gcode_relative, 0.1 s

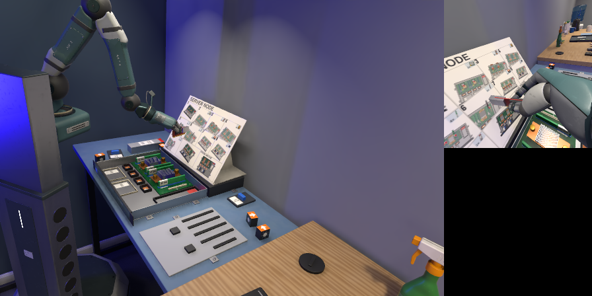R 323 -404 1069, 72 -20 -66, -29 -96 -3, 0, tips 15 35 124, 16 55 126, 6 45 63. Base. Camera -791 -983 1548, 87 29 -40, 35 -93 9

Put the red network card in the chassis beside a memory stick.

G91 G1 X-20.1 Y-10.9 Z-6.3 A0.1 B-0.2 C-2.9 S0.0
M100 (thumb) 1.6 -0.1 0.0
